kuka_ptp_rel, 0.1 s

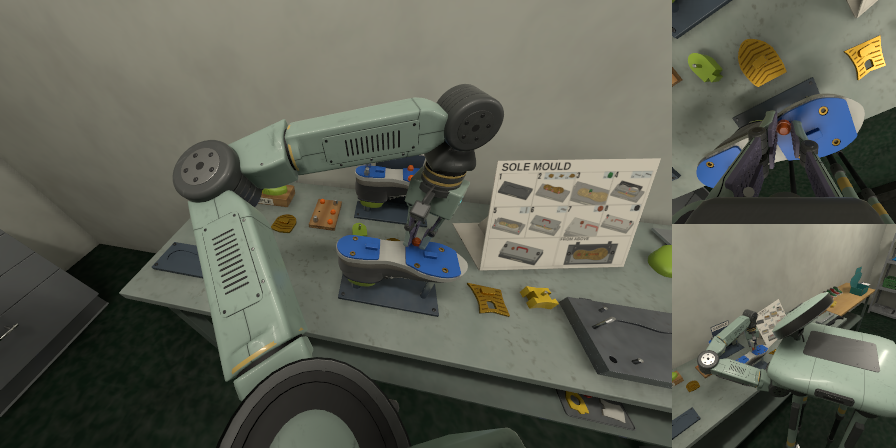R joints -22 107 67 118 64 101 128, 509 -253 991, 0 0 -100, -77 -64 0, 17. Torso joints 617. Base. Head -12 45. Camera 236 -17 1349, 69 -15 -71, -21 -98 0

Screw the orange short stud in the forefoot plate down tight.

PTP_REL {A1 -0.97, A2 1.90, A3 0.93, A4 0.06, A5 -1.11, A6 -2.01, A7 -10.54}
GRIP(32.0)
